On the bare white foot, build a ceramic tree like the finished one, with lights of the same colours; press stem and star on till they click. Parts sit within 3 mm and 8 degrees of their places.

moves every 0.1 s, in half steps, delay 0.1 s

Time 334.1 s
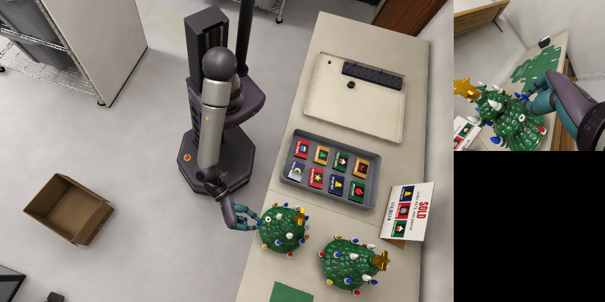C566 R536731291592531477476500403002t518534624i516557626m506545563r490543556l478542550e503653389

hold
R518500511496500501500
R536504520491500504500
R553510528486500505500
R554514530484500504500t500515495
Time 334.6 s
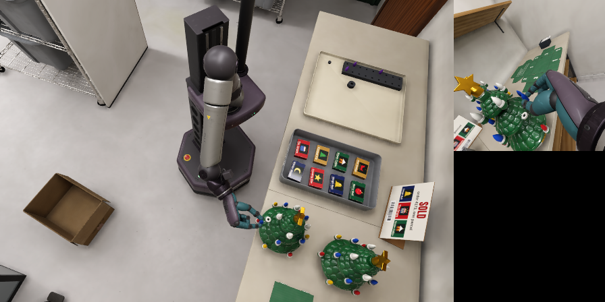C566 R540732293592532476476496403002t518534624i516557626m506545563r490543556l478542550e504653389

R543514526486500505500
R529512518
R514508510
R507504506498500500500
R501500502498500500500
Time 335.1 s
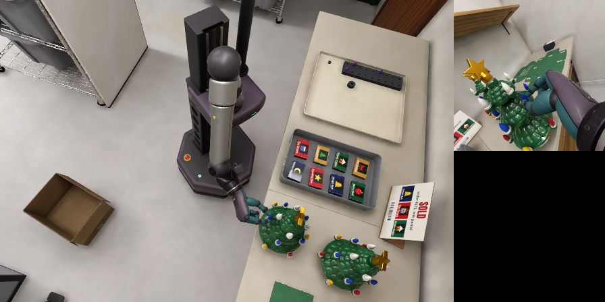C566 R546734296591532474476489404002t517534624i516557626m506545563r490543556l478542550e506653389

hold
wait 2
R500506502t500514495
R500512502
R500514502
R500512502
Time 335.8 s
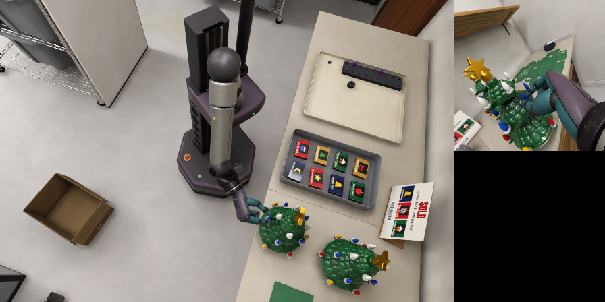C566 R546735296591532474476489404002t517534624i516557626m506545563r490543556l478542550e506654387

R498510501
R498510501
hold
R500506502t499514495
hold
